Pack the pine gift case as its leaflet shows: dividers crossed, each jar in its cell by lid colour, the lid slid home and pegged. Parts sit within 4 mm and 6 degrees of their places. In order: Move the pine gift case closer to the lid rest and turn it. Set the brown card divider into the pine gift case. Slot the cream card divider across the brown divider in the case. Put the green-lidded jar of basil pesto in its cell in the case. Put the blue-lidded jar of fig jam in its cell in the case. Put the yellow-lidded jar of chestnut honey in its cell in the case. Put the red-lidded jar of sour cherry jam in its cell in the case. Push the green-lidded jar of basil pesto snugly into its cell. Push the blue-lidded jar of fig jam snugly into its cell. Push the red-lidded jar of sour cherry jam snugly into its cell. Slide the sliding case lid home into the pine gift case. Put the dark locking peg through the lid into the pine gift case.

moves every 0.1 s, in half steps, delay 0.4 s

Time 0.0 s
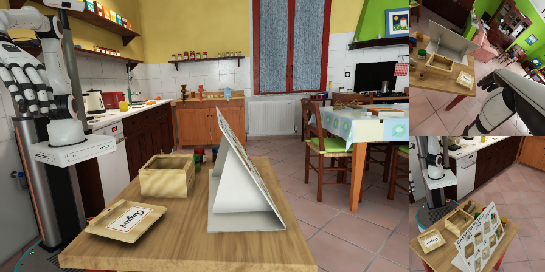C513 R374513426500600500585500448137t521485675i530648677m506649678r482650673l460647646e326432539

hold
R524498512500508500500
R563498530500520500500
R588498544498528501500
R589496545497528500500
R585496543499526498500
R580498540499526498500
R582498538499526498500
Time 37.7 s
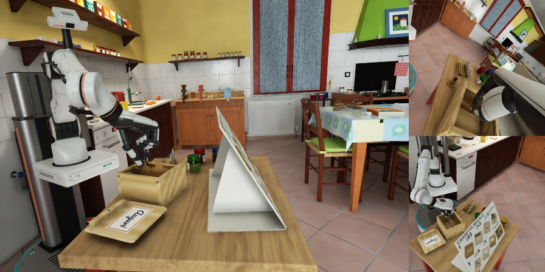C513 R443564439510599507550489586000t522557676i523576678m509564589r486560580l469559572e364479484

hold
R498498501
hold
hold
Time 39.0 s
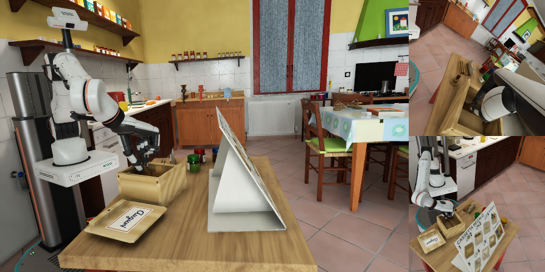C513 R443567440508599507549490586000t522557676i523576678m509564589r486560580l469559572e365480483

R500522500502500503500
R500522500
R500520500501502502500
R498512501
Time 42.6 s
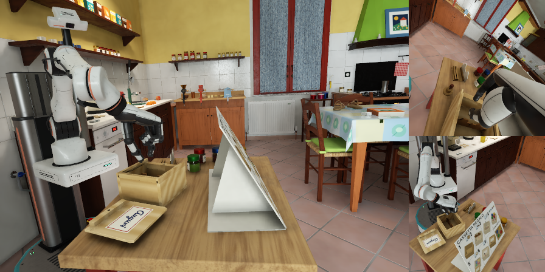C513 R446558450507600507564490576009t521545676i523588678m508562605r486557594l470555584e360471493

R514492582499536496500
R516494584498536497500
R514496582499536498500
R514498582500536497500
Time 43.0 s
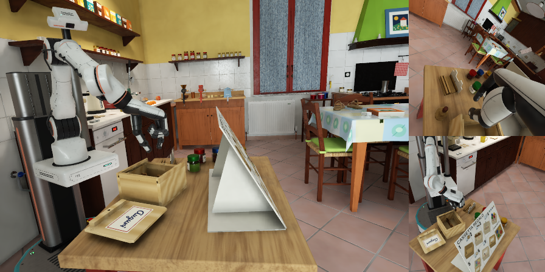C513 R449556467508600505582490556009t521545676i523588678m508562605r486557594l470555584e350461509

R516500584499536496500
R516502584498536497500m499500500
R515504576499534498500
R513504563499530498500i501500500
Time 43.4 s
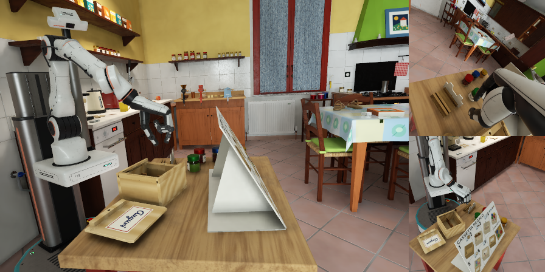C513 R453556485509600502594490531009t521545676i522588678m508562605r486557594l470555584e339456524

R510504553499526498500
R508510547500522497500
R509526541500516497500m499500500
R507530532499508498500
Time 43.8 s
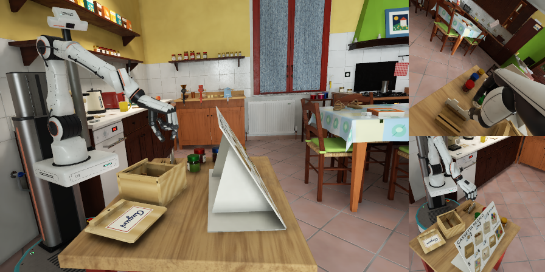C513 R456557501510600499599490506009t521545676i523588678m508562605r486557594l470555584e330455531

R502518516
Ri501500500
R497496500502500499500
Rm499500500
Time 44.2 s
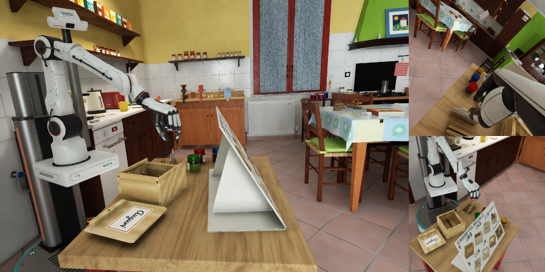C513 R458562509510599497599490494009t521545676i524588678m507562605r486557594l470555584e329455532

hold
hold
hold
R499500498
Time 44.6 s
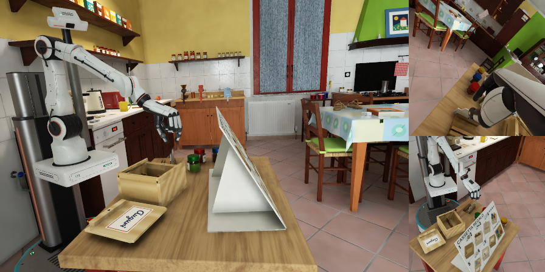C513 R458562510511599498599489494008t521545676i525587678m507562605r486557594l470555584e329455532

Rm499500500
R499500498i500501500
hold
Ri501501500
R499502498m499500500
R499518498500502500500
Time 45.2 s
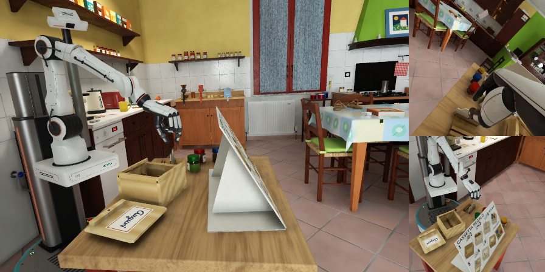C513 R458562510511599498599489494008t521545676i525587678m506562606r486557594l470555584e329455532

R499540498500502503500m499499500
R497548500i500501500m499499500
R499540498i501501500m498499500
R497530500
R497522500
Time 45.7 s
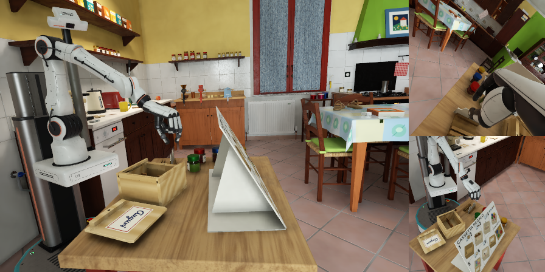C513 R458565510510599498599490493009t521545676i526587678m505562606r486557594l470555584e332455531

R497512500i501501500m499500499
Rm498500499
hold
hold
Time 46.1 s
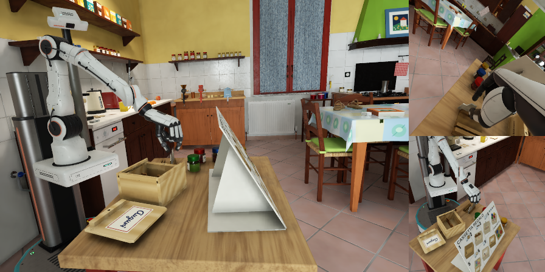C513 R458574509509600497599491493008t521545676i528587678m504562606r486557594l470555584e336456530

Ri501501501m498500500
hold
hold
R498498501
Ri499501500
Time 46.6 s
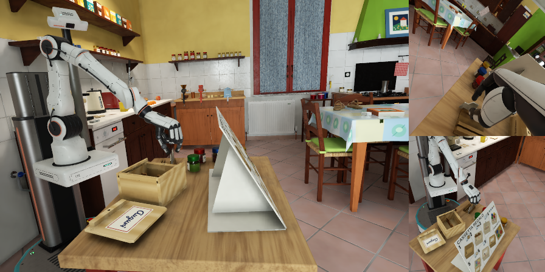C513 R458575509509600497599490493008t521545676i531587678m501562606r486557594l470555584e336456530

R500498500
hold
Rr499500500
Rt500504501i500497500
hold
Rt500504500i500497500
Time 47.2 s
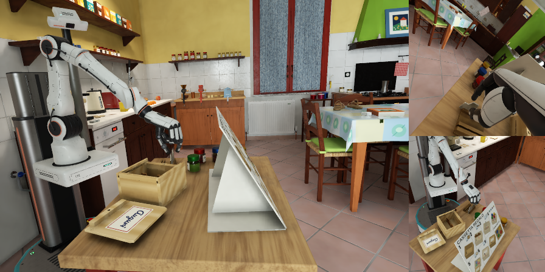C513 R458575510509600497599490493008t521545676i530587678m501562606r486557594l470555584e336456530

Rt500506500i500497500
Rt500506500i500497500
Rt500505500i500496500
Rt500506500i500496500
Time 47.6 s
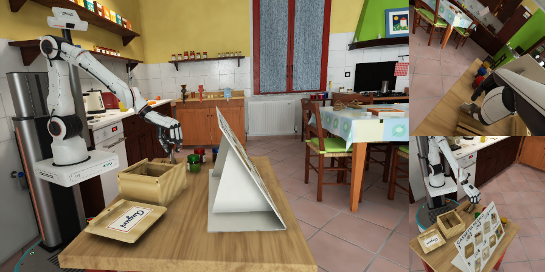C513 R458575510509600497599490493003t521549677i531585678m501562606r485557594l470555584e336456530

Rt500505500i500496500
Rt500504500i500496500
Rt500501500i500496500
Rt500504498i498498498m502500500r500500499
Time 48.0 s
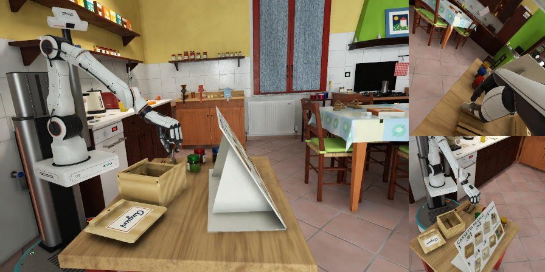C513 R458575510509600497599490493000t522555677i531581679m501562606r485557594l470555584e336456530

Rt501511496i498491496m503500497r500500496l501501498
Rt501518493i498486493m504499495l501500496
Rt502519493i499483493m503499495r500500496l501501496
Rt503517494i498484494m502500495r500500496l501501496
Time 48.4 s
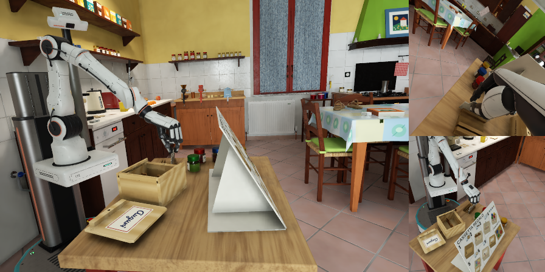C513 R458575510509600497599490493000t521558677i531578679m501562606r485557594l470555584e336456530

Ri497485494m502500495r500501496l501501496
R497500500501502502500m502500496r500501496
R497500500501506502500i497485494m502500496r500501496l500501497
R497500500500510500500t506516495m501500496r500501496l500501497
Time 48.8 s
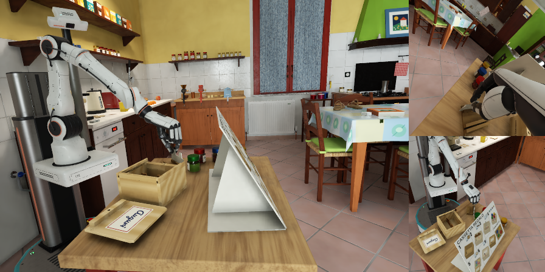C513 R458575510509600497599490493000t520562675i531576677m506561600r485557589l470557580e336456530

R497498500499512498500m501500496r500501496l500501497
R497498500500514500500t508516494m501501496r500501496l500501497
R498498501500512500500i500484493r500501497
R500498500500512500500
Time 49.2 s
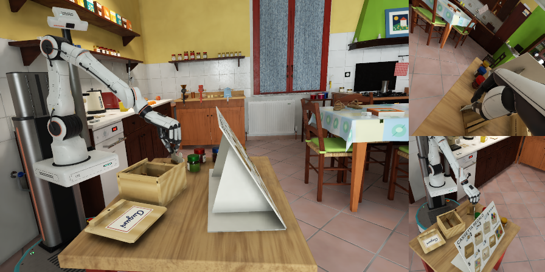C513 R458575510509600497599491489000t517561676i527577678m508561594r486558584l469558575e336456530

R497500500500514500500m500502498r500502498
R497498500500514500500
R497498500500514500500
R499498498500516500500
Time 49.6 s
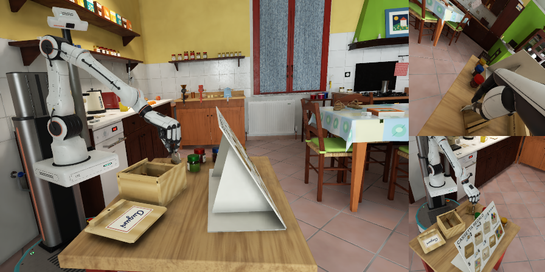C513 R458575510508600497597491480000t517561675i526577677m509562590r486559580l469559573e335456531

R498498501500520500500
R498498501497526500500
R499498498497532500500
R499498498499536498500
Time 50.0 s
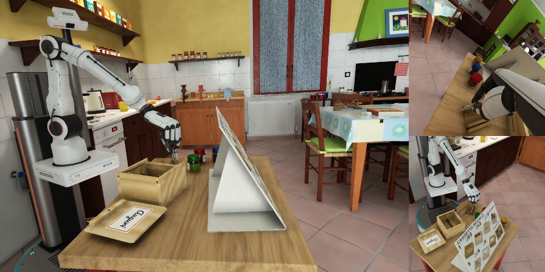C513 R457575510508600496595491469000t516561675i526577677m509564589r486561579l469559572e335456531

R498498501500530500500
R498498501
hold
hold
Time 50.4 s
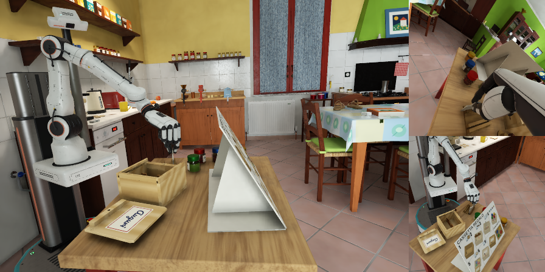C513 R457575510507600494585490448000t516561675i526577677m509564589r486561579l469559572e336456532

hold
hold
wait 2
R498498497
hold
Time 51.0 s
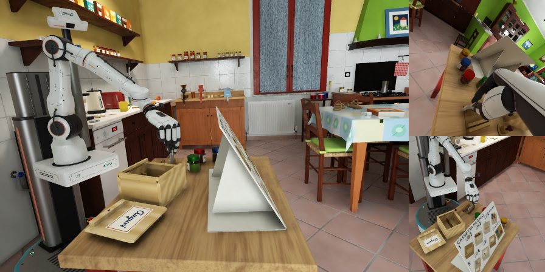C513 R457575510507600493582491443000t516561675i526577677m509564589r486561579l469559572e338456532

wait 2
Rt504509497i500491497
Rt500501500i500499500
Rt500499500i500501500
Rt501499500i500501500
Rt501498500i500502500
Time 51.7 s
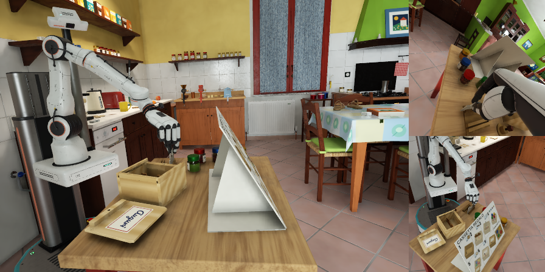C513 R457575510507600493582491443000t516561675i526577677m509564589r486561579l469559572e337456532

Rt502498500i500503500
Rt503488500i498510500m500500503r500498503l500499502
Rt504487500i498511500m500498510r500497509l501497508
Rt504490501i498507501m500499507r500499507l500499506
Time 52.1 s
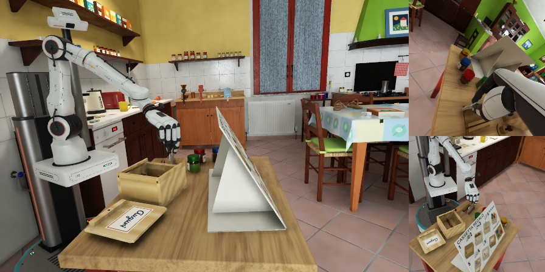C513 R457575510507600493582491443000t515559676i526579678m509564589r486561579l469559572e337456532

Ri498501501m500499509r500499504l501499503
Rm500499507r500500503l501498504
Rm500499507
Rm500500503r500500503l501499505
